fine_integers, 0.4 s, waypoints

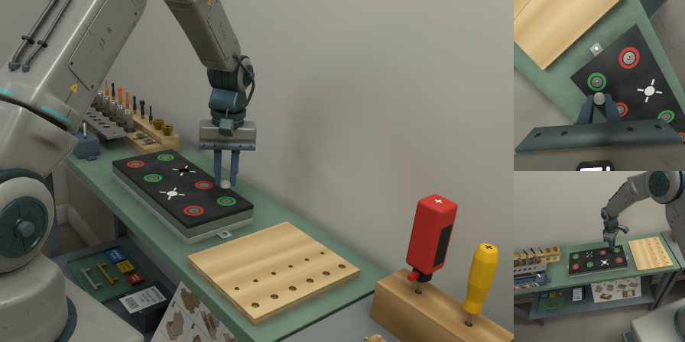R 586 123 82, -1 0 -100, -70 71 0, 20. Base. Camera -146 -526 552, 72 56 -42, 63 -77 6
58575,12326,8226,11886,-28995,7,1997,0,0,0

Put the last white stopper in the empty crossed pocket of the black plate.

59586,18578,8292,5360,-30929,33,1200,0,0,-1
